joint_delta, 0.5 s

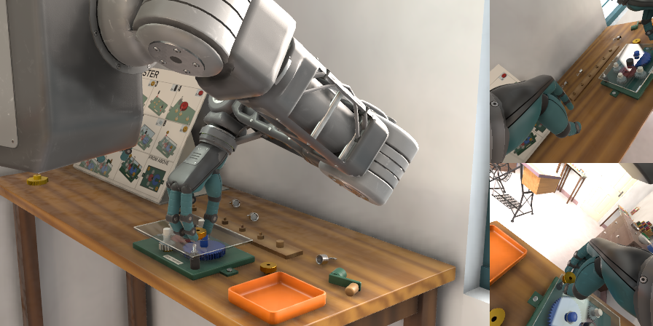R joints 52 18 -71 94 91 -101 -95, 350 -2 880, 0 0 -100, -98 21 0, 20, tips 15 28 124, 24 62 125, 6 63 125, -10 43 56. L joints 87 82 -104 119 83 -38 -2, 470 299 942, 0 0 -100, -77 64 0, 16, tips 15 -25 124, 15 -69 125, 6 -43 74, -10 -40 66. Torso joints 371. Base. Camera -546 -700 1278, 80 54 -24, 56 -83 -1

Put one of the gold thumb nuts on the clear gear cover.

R580470400469551494392485t503520494i498488496m500491497r500499500 L500500500500501500500500t500500500i501500500m500499500r500500500 B500500500
